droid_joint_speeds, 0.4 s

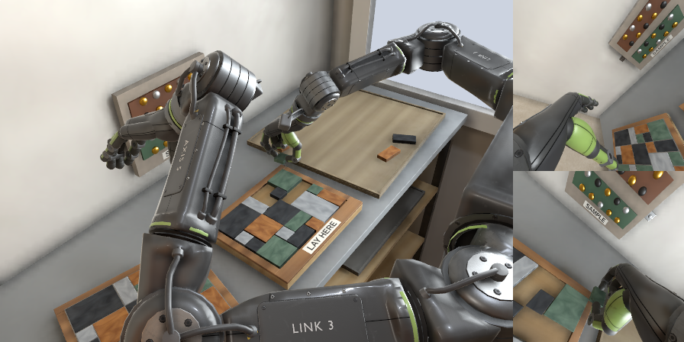R joints 91 37 -96 102 59 -72 73, 535 -124 51, -9 1 -100, 100 -2 -9, 13, tips 17 27 107, 17 66 108, 6 45 63, -10 42 56, -22 42 51. L joints 95 49 -64 112 55 -104 44, 513 259 274, 14 30 -94, -99 0 -15, 96, tips 15 12 123, 21 -106 124, 4 -106 125, -13 -107 122, -28 -104 102. Torso joints 367. Base. Camera 45 570 701, 50 -60 -63, -80 -60 -5

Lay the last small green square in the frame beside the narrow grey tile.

[-0.01, -0.51, 0.01, -0.03, 0.01, -0.28, 0.47, 1.00, 0.000, 0.000, 0.000, 0.000, 0.000, 0.000, 0.000, 0.000, 0.000, 0.000, 0.000, 0.000, 0.000, 0.000, 0.000, 0.00, 0.00, 0.00, 0.00, 0.00, 0.00, 0.00, 0.00, 0.000, 0.000, 0.000, 0.000, 0.000, 0.000, 0.000, 0.000, 0.000, 0.000, 0.000, 0.000, 0.000, 0.000, 0.000, 0.000, 0.000, 0.000, 0.000]
